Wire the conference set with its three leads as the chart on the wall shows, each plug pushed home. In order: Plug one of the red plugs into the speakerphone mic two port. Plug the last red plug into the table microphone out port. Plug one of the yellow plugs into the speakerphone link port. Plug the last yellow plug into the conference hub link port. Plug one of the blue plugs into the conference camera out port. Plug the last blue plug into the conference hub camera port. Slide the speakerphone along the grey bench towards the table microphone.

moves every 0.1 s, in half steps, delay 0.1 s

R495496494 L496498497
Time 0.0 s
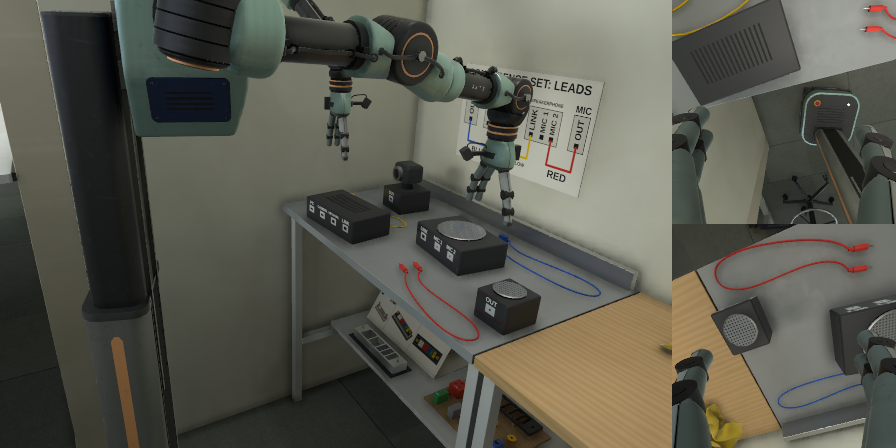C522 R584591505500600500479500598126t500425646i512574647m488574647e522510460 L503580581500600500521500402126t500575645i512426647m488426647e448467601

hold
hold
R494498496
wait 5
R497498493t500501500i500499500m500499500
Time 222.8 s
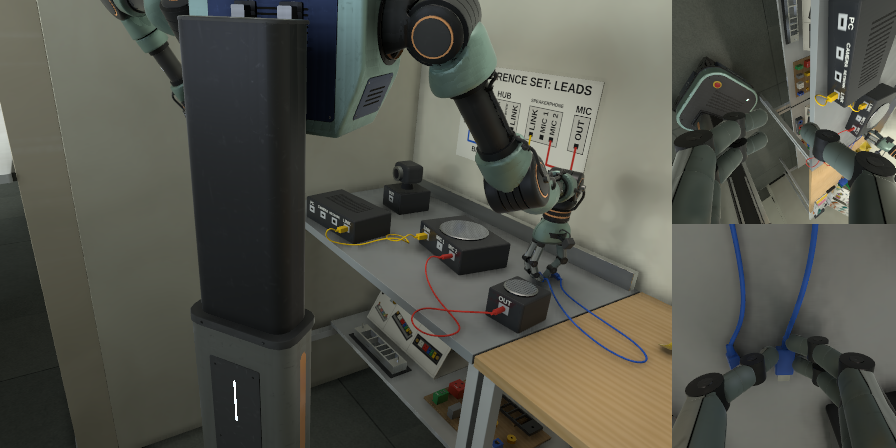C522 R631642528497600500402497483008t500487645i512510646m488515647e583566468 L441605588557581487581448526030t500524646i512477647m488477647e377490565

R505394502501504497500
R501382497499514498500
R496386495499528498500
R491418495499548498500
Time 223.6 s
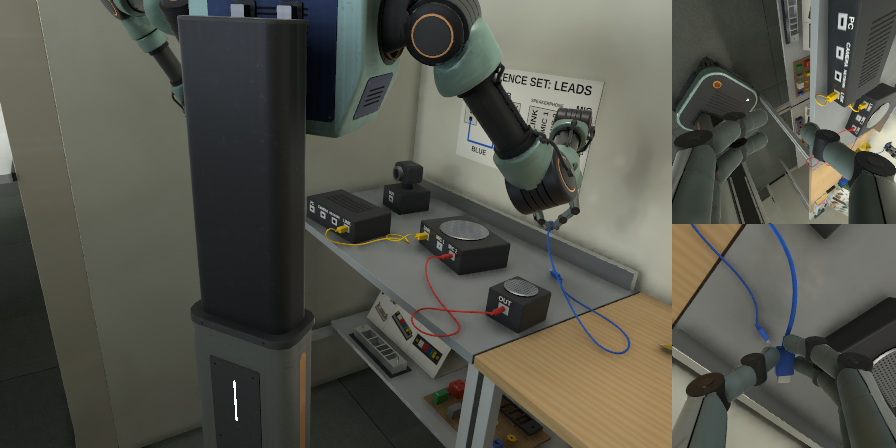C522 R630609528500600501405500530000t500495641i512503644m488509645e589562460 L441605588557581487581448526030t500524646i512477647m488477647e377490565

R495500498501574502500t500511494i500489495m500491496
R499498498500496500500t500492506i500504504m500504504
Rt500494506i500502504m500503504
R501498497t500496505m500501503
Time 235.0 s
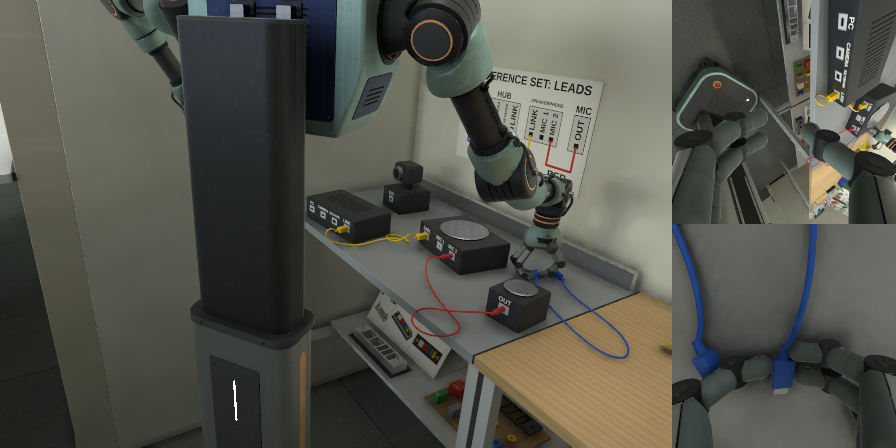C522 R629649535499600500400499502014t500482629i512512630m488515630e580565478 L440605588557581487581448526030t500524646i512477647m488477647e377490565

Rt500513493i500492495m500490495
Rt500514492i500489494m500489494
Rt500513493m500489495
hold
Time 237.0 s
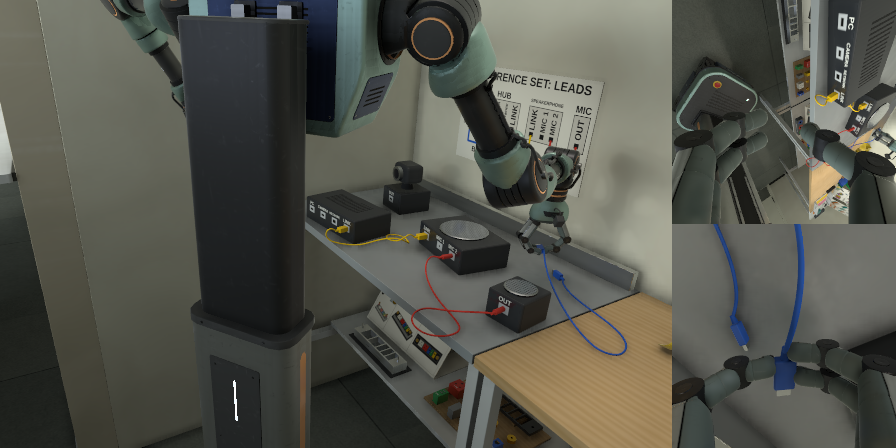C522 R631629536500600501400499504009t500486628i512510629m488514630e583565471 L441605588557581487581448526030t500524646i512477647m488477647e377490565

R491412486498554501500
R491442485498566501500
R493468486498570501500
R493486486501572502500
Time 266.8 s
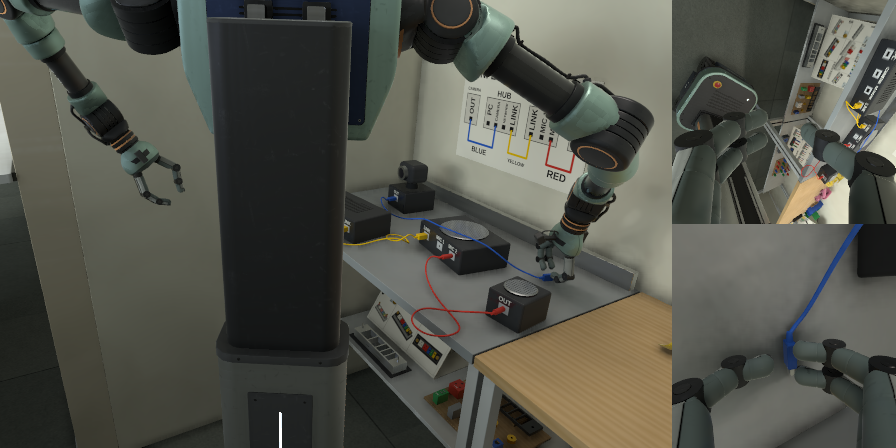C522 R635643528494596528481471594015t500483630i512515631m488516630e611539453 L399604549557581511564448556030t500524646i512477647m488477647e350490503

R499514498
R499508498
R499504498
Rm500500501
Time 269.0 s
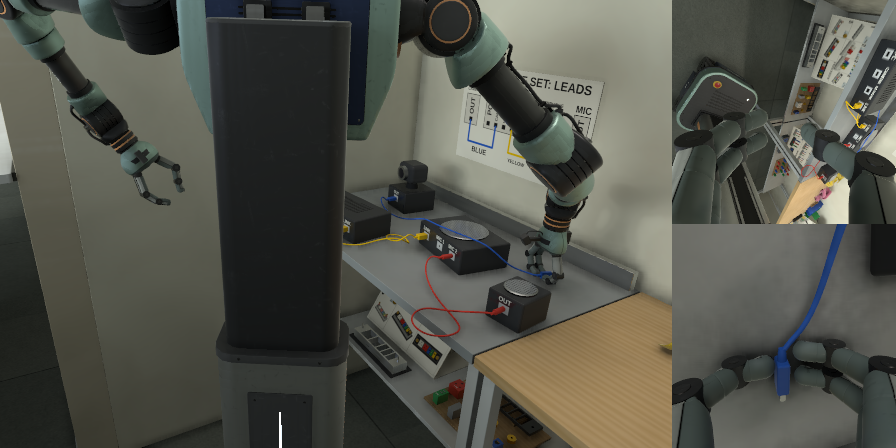C522 R634649534498600506480494598014t500484629i512515631m488516631e601555468 L399605549557581511564448556030t500524646i512477647m488477647e350489503

R500502496
Rt500503502i500495500m500496500
Rt500504501m500495500
Ri500494500m500495500
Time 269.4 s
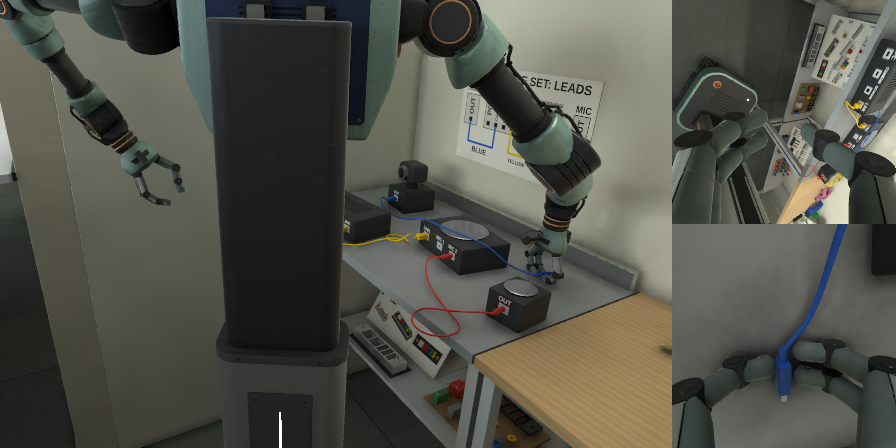C522 R634649534499600505480494598012t500485629i512514631m488515631e601555468 L399604549557581511564448556030t500524646i512477647m488477647e350490503

Rt500500501i500494500m500495500
Rt500498500i500494499m500500499
Ri500497499m500501499
Rt500505497i500496497m500495497
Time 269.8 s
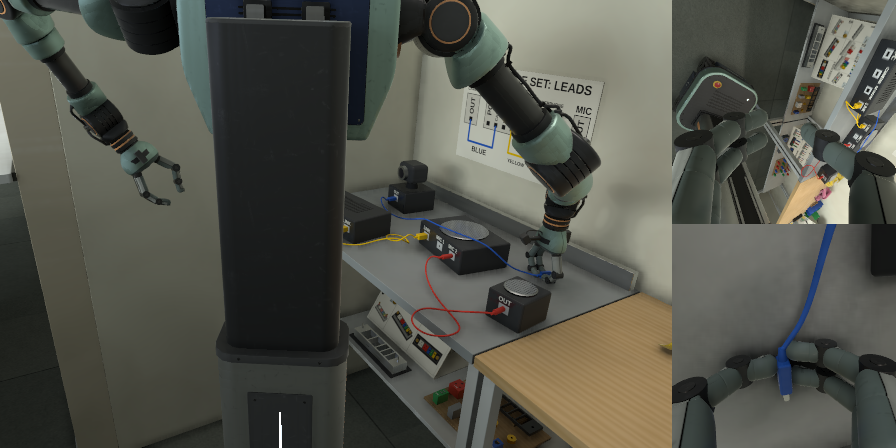C522 R634649534499600505480494598007t500486629i512509632m488511631e601555468 L399605549557581511564448556030t500524646i512477647m488477647e350490503

Rt500511495i500492495m500490496
Rt500514492i500489493m500487493
Rm500488494
hold
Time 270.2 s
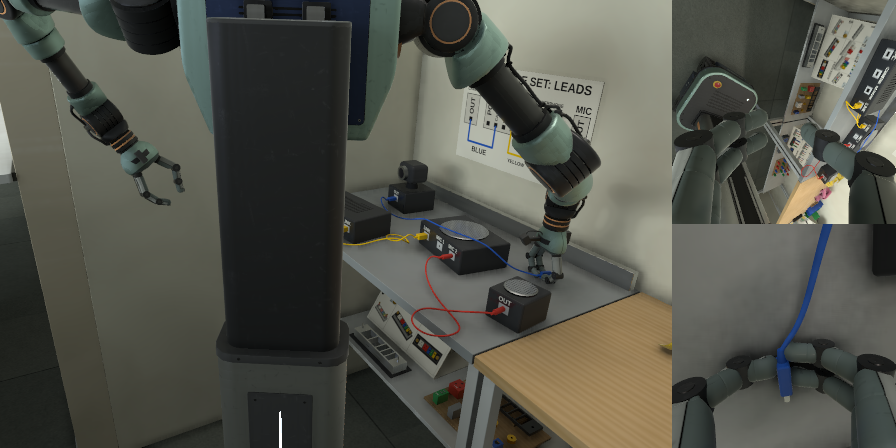C522 R634650534498600505480494598004t500488628i512507630m488510630e601555468 L399605549557581511564448556030t500524646i512477647m488477647e350490503

hold
Rt500508495i500494496m500493496
R501498497t500500499i500504499m500502499
Rt500493502i500510501m500508501
R501496497t500492503i500510501m500508501
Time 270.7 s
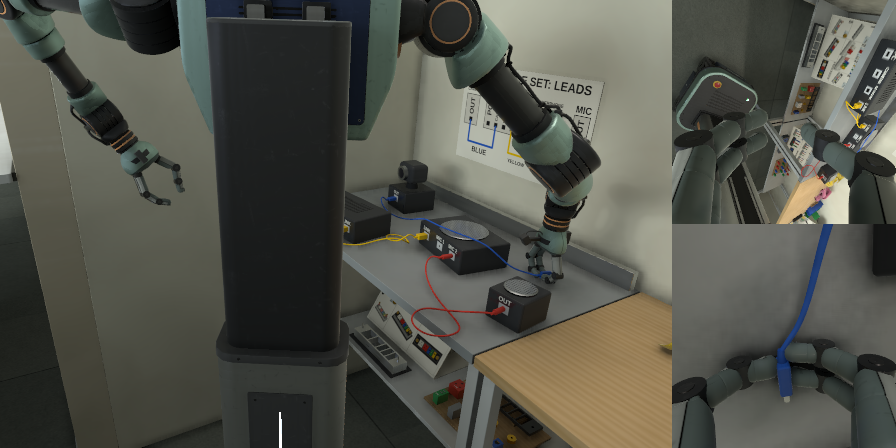C522 R634650534498600505480494598005t500488628i512508630m488511630e601555468 L399605549557581511564448556030t500524646i512477647m488477647e350490503

R499490498t500492503i500509501m500507501
R499486498t500494502i500504500m500503500
R501480497t500498500i500501500
R502474499499500498500t500501499
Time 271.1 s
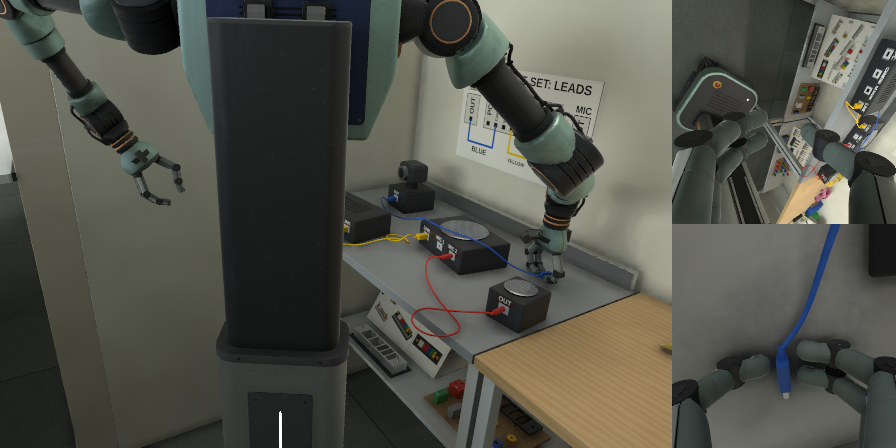C522 R634648534498600505480494598022t500479631i512519631m488519631e601555467 L399605549557581511564448556030t500524646i512477647m488477647e350490503

R499472503489498496500t500502499
R499472507478498495500
R499472512469498495500
R499476512463496493500
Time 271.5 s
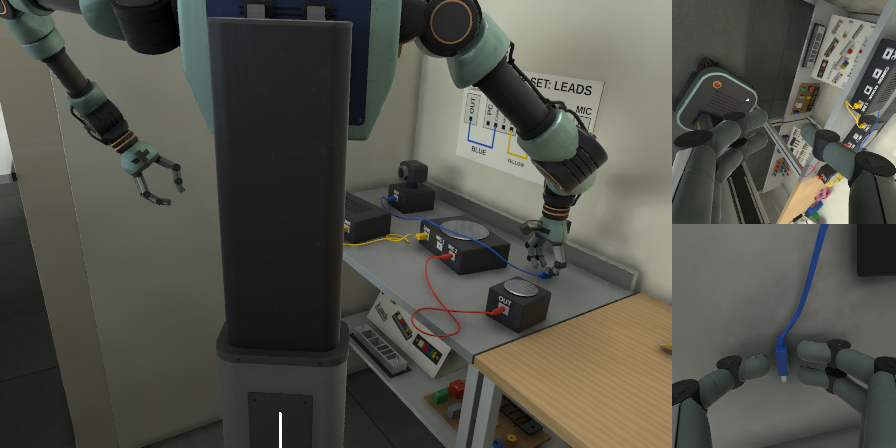C522 R634643534501600498479503598021t500480629i512518631m488518631e602554469 L399604549557581511564448556030t500524646i512477647m488477647e350490503

R498482510470496492500
R496486506480498494500
R499492498490500498500
R500496496496500500500
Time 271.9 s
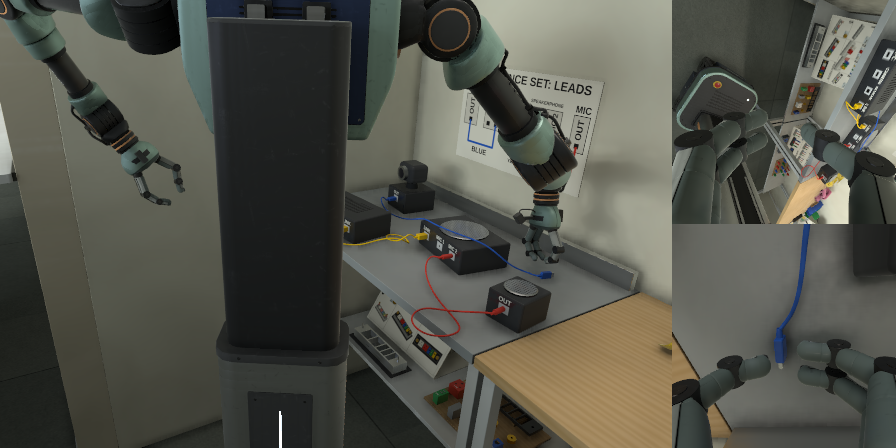C522 R634639536506597476478524594021t500481629i512518631m488518631e597557482 L399605549557581510564448556030t500524646i512477647m488477647e350490503

R501498497
hold
R500500500t500503500i500497500m500497500
R499510498499500498500t500503499i500497499m500497499
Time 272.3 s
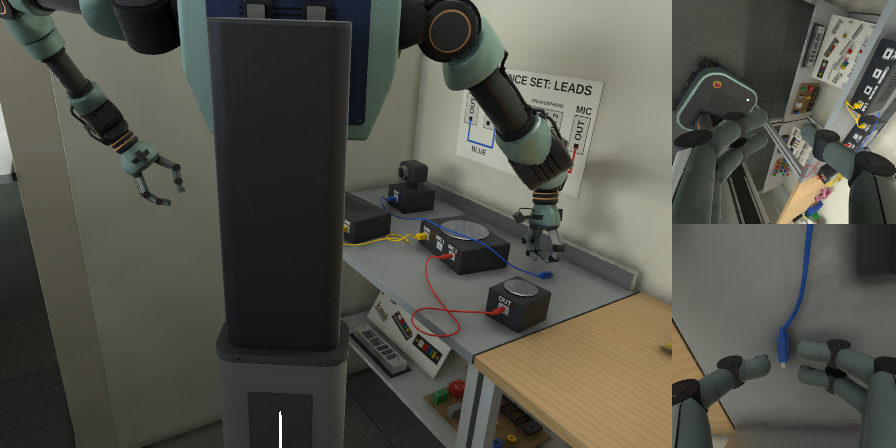C522 R634638536506597474478526594021t500481629i512518631m488518631e596558483 L399604549557581511564448556030t500524646i512477647m488477647e350490503

R500522496496498497500t500502500i500498500m500497500
R500526496496498500500t500503498i500497498m500497498
R498526496496500500500t500500501i500499500m500500501
R499520498t500502499i500497499m500498499
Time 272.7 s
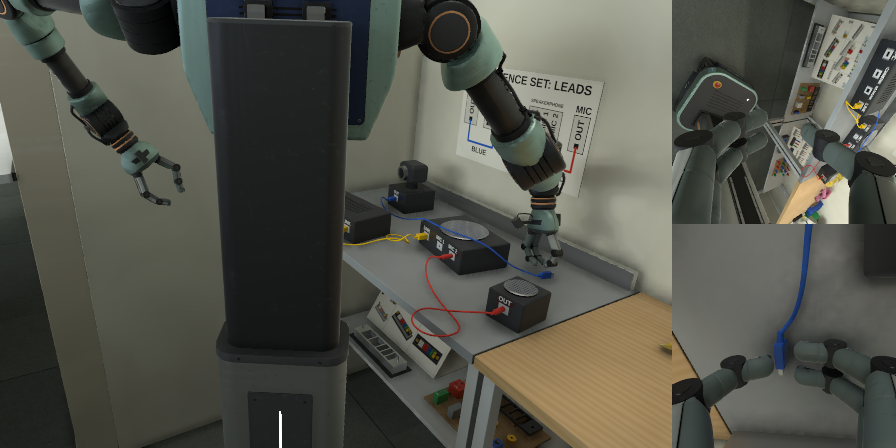C522 R634642535506596472477529593015t500484629i512516630m488515630e594559486 L399605549557581511564448556030t500524646i512477647m488477647e350490503

R499512498t500499501i500501501m500501501
R501508497
hold
R499504498
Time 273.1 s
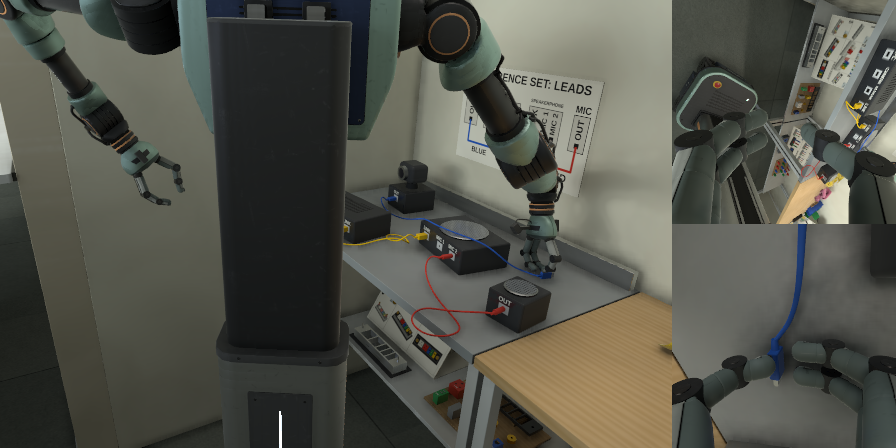C522 R634646536507596471478530593014t500484628i512515630m488515630e592559489 L399605549557581511564448556030t500524646i512477647m488477647e350490503

hold
R499502498t500499502
hold
Rt500499502
R500500496t500499502
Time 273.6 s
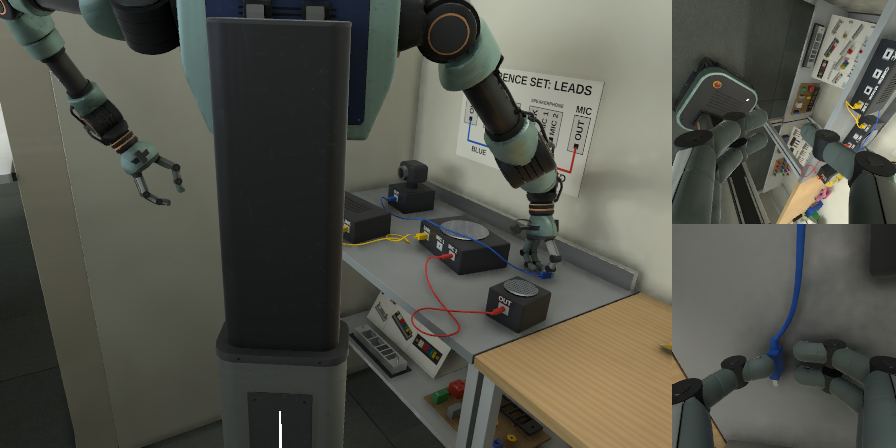C522 R634646536507596471478530593015t500484629i512515630m488516630e592559490 L399605549557581511564448556030t500524646i512477647m488477647e350490503

R500496496
hold
R501498493
R501502493
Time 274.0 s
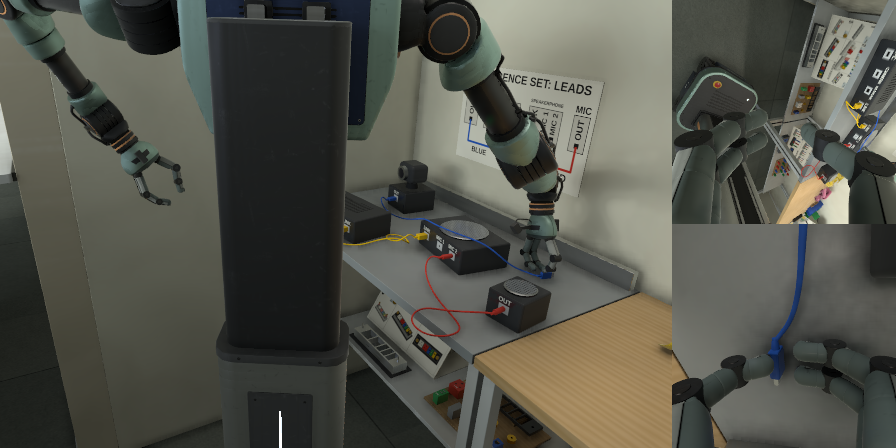C522 R634646535507596471478529593015t500483630i512515630m488516630e592559489 L399605549557581511564448556030t500524646i512477647m488477647e350490503

R501506493
R501508493
R502508490
R503510488
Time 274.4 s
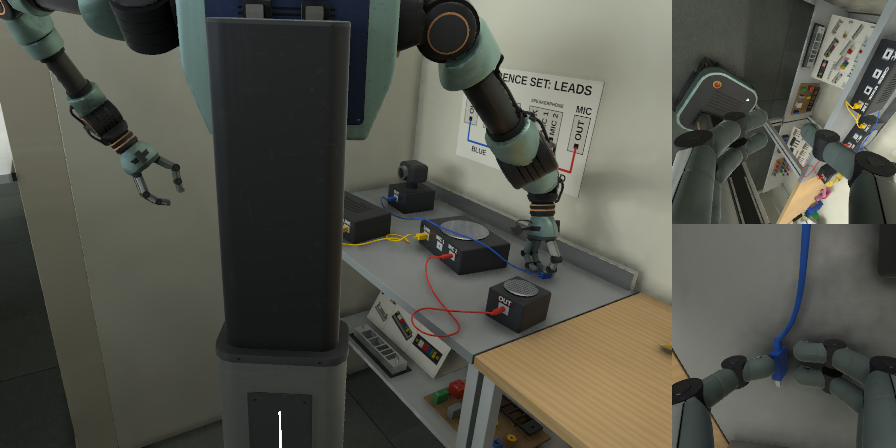C522 R634646534507596471478530593014t500484628i512515630m488516630e592559488 L399605549557581511564448556030t500524646i512477647m488477647e350490503

R503510488t500498503
R503510488
R502510490503500501500
R503506492505500502500t500501500
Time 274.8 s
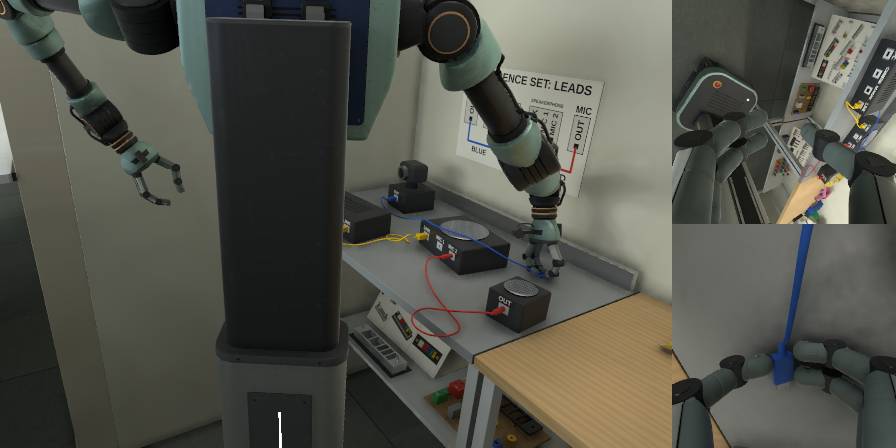C522 R635648532507596471478529593017t500482631i512515630m488516630e593560487 L399605549557581511564448556030t500524646i512477647m488477647e350490503

R503502492510500502500t500501499
R501504488520500504500
R501506488528500507500t500501498
R502506490533500509500
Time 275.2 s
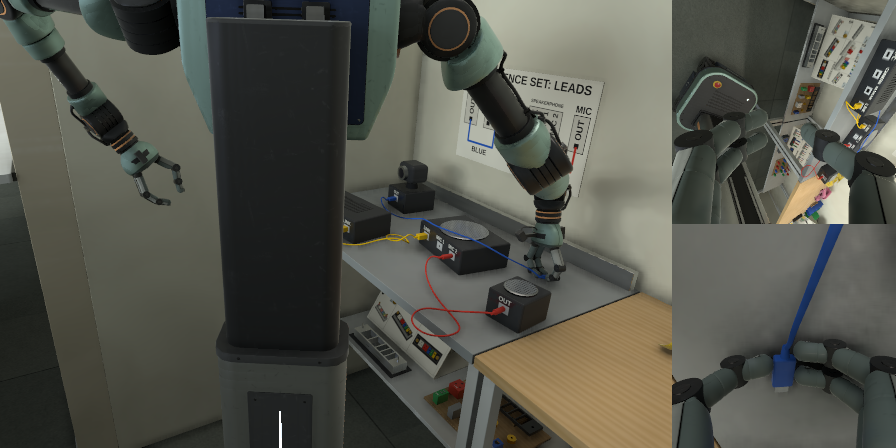C522 R635649531505598482477519595016t500483630i512516630m488516630e595559480 L399605549557581511564448556030t500524646i512477647m488477647e350490503

R503506492533500509500t500501499
R502504495522500505500
Ri500500501
hold
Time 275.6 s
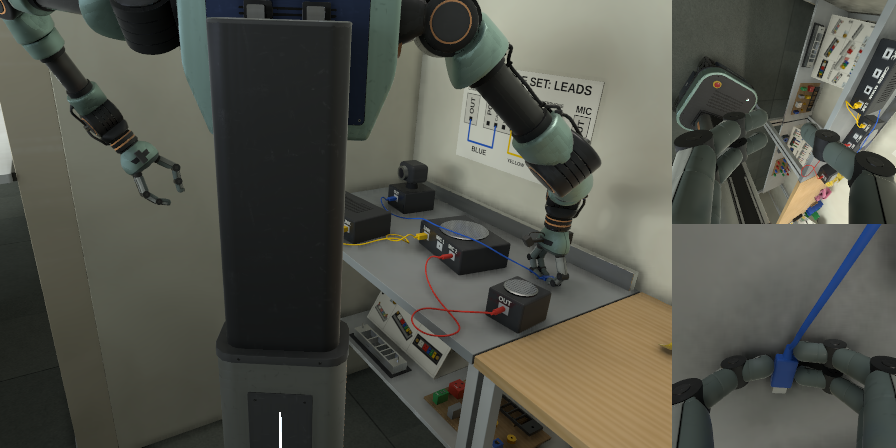C522 R635649530500600500477500597015t500484629i512516630m488516630e601555468 L399604549557581511564448556030t500524646i512477647m488477647e350490503

hold
Rm500500501
Rt500500501i500501501
Ri500496501m500496501
Ri500495500m500495500
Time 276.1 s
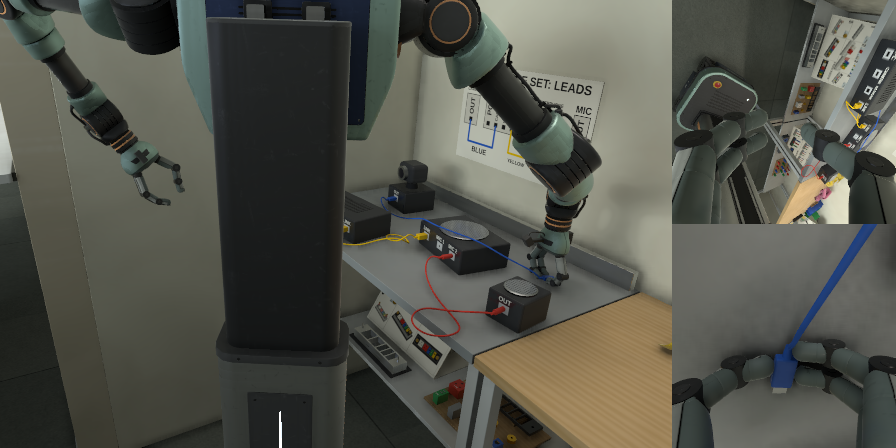C522 R635649531500600501477499597015t500484629i512515630m488516630e601555468 L399605549557581511564448556030t500524646i512477647m488477647e350490503

Ri500495500m500499500
Rt500506497i500496498m500496498
Rt500512493i500493495m500492495
Rt500516491i500489493m500488493
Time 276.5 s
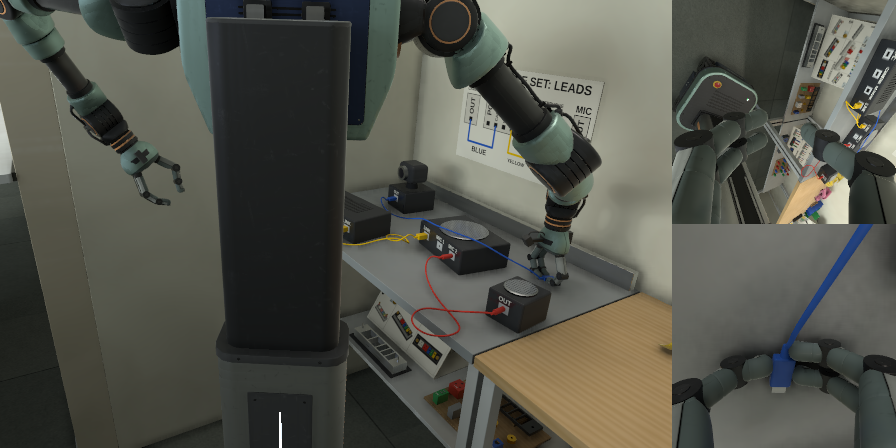C522 R635649531500600501477499597013t500483630i512512631m488514631e601555468 L399605549557581511564448556030t500524646i512477647m488477647e350490503

hold
hold
R501492497
R502480499
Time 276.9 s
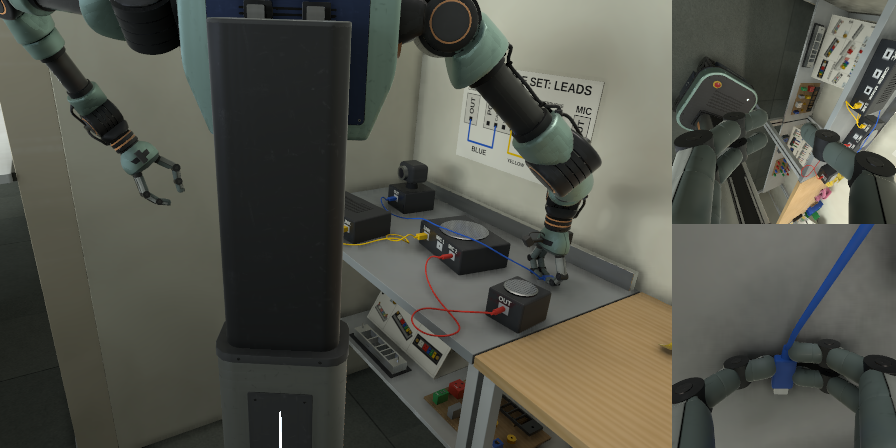C522 R635650531500600501477500597010t500486629i512511630m488513630e601555468 L399605549557581511564448556030t500524646i512477647m488477647e350490503

R503464505502500499500
R500456518
R492470554506502499500
R487486595512502497500
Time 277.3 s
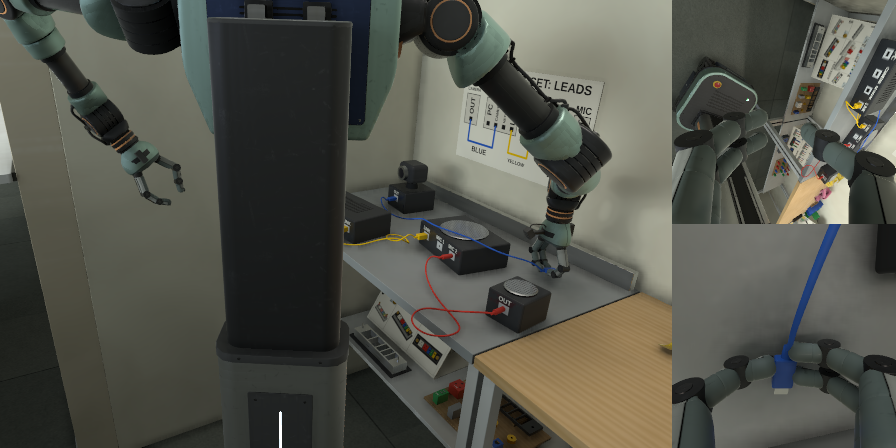C522 R635643532501600501477499597010t500486629i512511630m488513630e604552466 L399604549557581511564448556030t500524646i512477647m488477647e350490503

R477496615512500497500
R468492621512498497500
R461486615509496496500
R457478611507496497500
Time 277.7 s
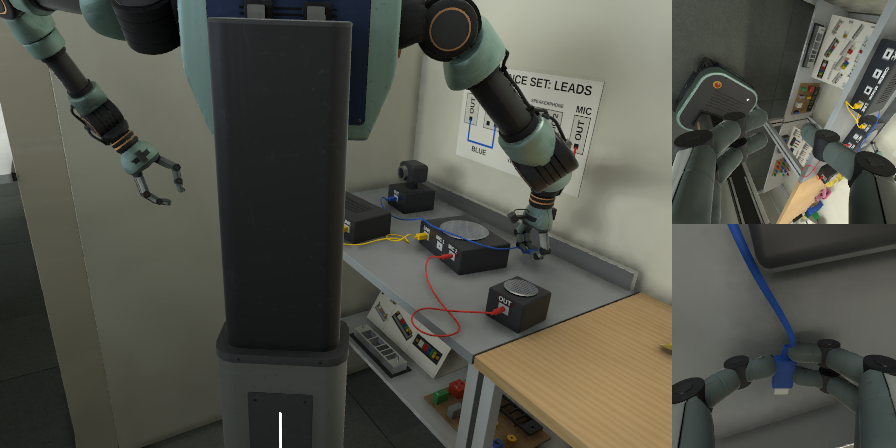C522 R631642556502600509477491597010t500486629i512511630m488513630e596558482 L399605549557581511564448556030t500524646i512477647m488477647e350489503

R451470607508494498500
R446464610508492498500
R445458608507490497500
R440450612507490497500
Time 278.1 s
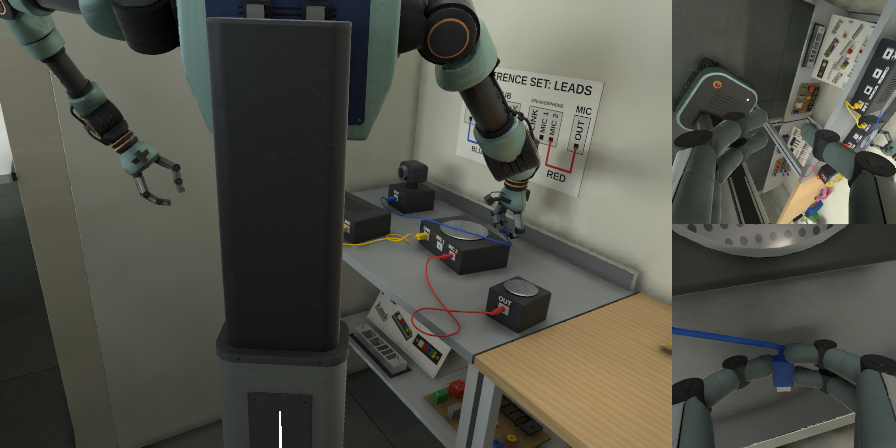C522 R621636578503599514472488595009t500484630i512508627m488513630e587559500 L399604549557581511564448556030t500524646i512477647m488477647e350490503

R438448604505490497500
R434440600505488497500
R434434591505486496500
R433426587506486495500
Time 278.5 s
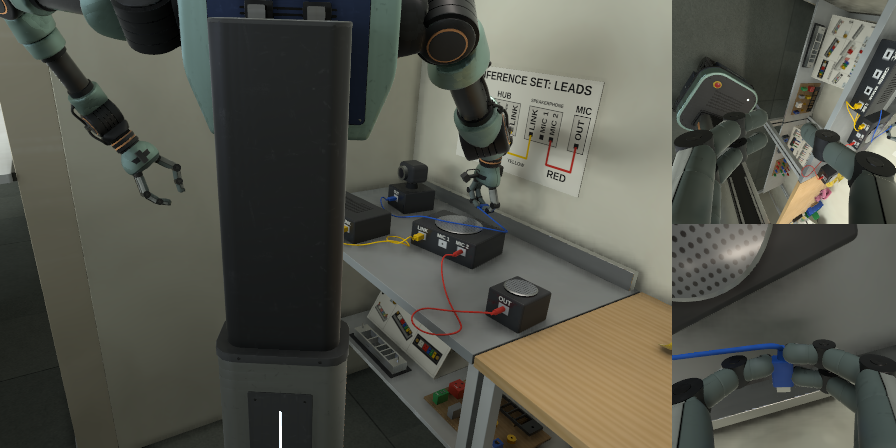C522 R608626601503598518464484592010t500484630i512507628m488513630e577553517 L399605549557582510564448556030t500524646i512477647m488477647e350490503

R436424581507488492500
R441428572511488490500
R459450548515492491500t500516490m500488494
R480480518520498491500
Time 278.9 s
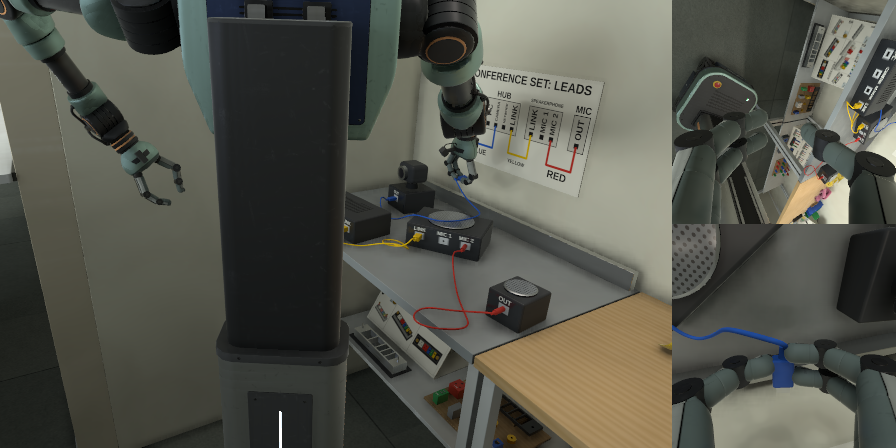C522 R594611619507597525454481587009t500484630i512509628m488513630e568546528 L399605549557581511564448556030t500524646i512477647m488477647e350490503

R482496495519502493500
R466502483514500498500
R430510473501498502500
R398518466489498505500
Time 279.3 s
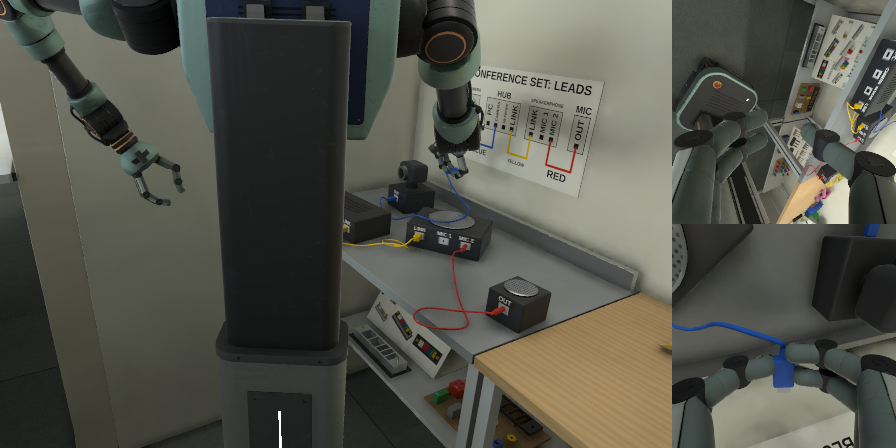C522 R589608621511593536452473583009t500485630i512509628m488513630e566555521 L399605549557581511564448556030t500524646i512477647m488477647e350490503

R384516464481500507500
R381512459479500508500
R386504454479502508500
R394502448479502508500
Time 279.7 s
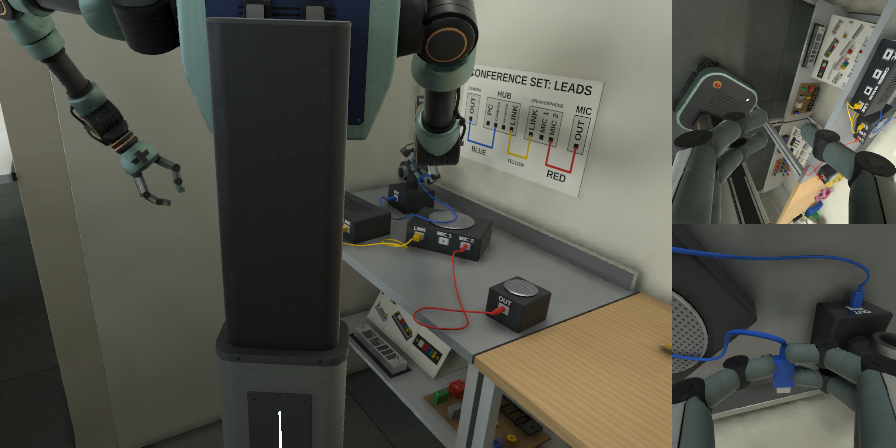C522 R565612613507596526452480586009t500485630i512509628m488513630e553561518 L399605549557581511564448556030t500524646i512477647m488477647e350490503

R420498456483502506500
R448496469488502503500
R474498483
hold
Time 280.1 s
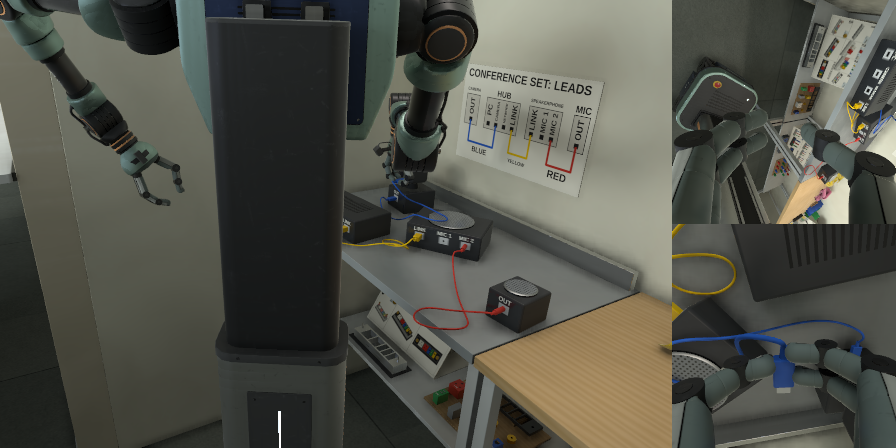C522 R546612604504599514454489588009t500485630i512509628m488514630e542564517 L399605549557581511564448556030t500524646i512477647m488477647e350490503

hold
hold
hold
hold
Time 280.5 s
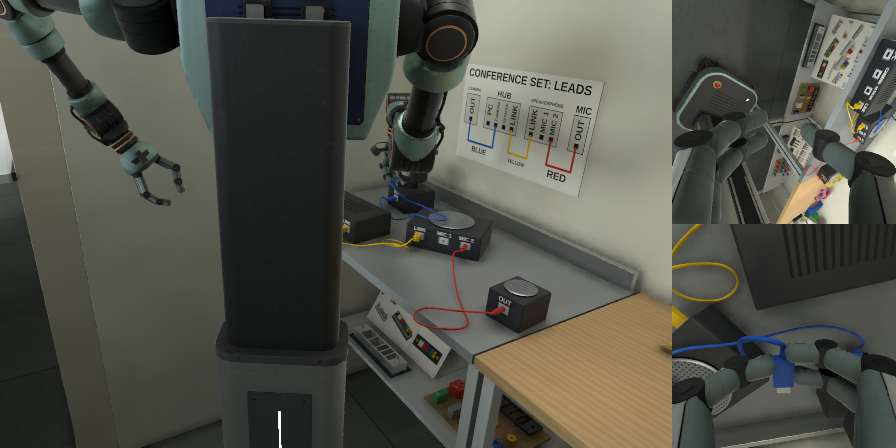C522 R545612604504599513454490588009t500485630i512509628m488514630e542564517 L399605549557581511564448556030t500524646i512477647m488477647e350490503

hold
R504498500
R504498500
hold
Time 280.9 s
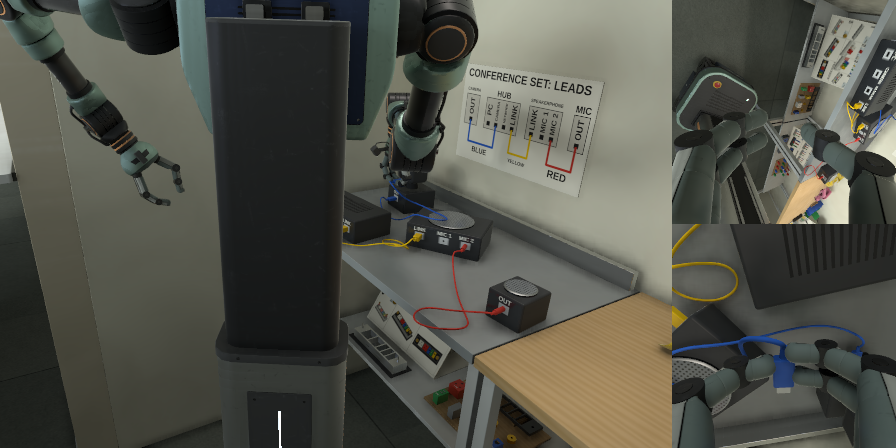C522 R546612604504599513454490588009t500485630i512509628m488514630e542564517 L399605549557581511564448556030t500524646i512477647m488477647e350490503

hold
B499500504
B497499516
B495499533
B493498549
